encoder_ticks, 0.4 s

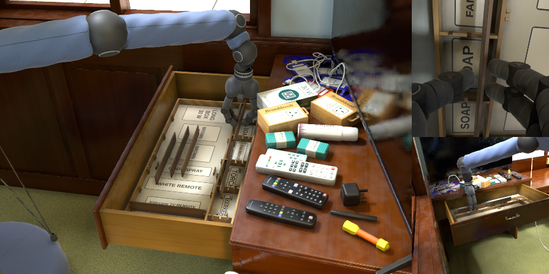R joints 93 -6 -128 33 -71 37 -28, 1005 28 746, -8 3 -100, -95 30 8, 12, tips 0 -17 176, 15 18 178, -15 17 177. Torso joints 594. Base. Camera 808 -1457 1823, 4 79 -61, 99 -10 -7
3102,1975,592,2427,1240,2467,1726,12,0,-17,176,15,18,178,-15,17,177,594,0,0,2048

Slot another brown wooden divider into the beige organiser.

3105,1977,595,2433,1239,2464,1727,19,0,-22,176,15,21,178,-15,21,177,594,0,0,2048
